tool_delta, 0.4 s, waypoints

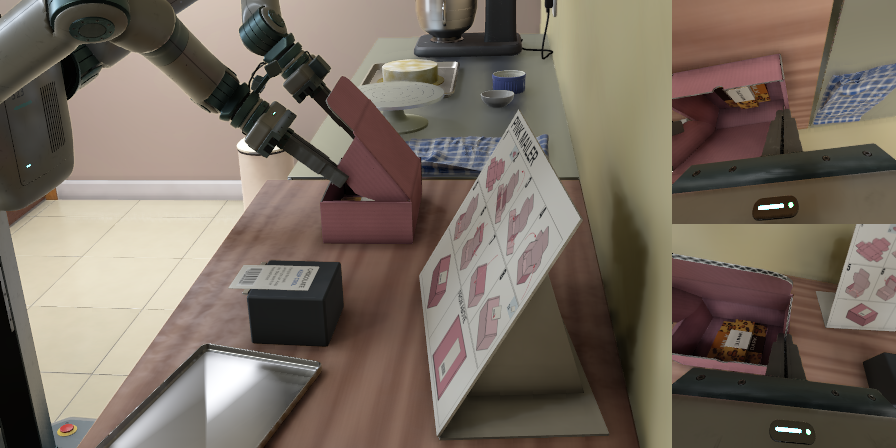R -24 500 1428, 78 62 -12, -15 0 -99, 2. L 11 488 1641, 64 76 -10, 17 -1 99, 2. Base. Camera 619, -2 38 93, 100 6 0

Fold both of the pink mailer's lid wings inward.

R500500500500500500499 L500500500500500500516 B500500500
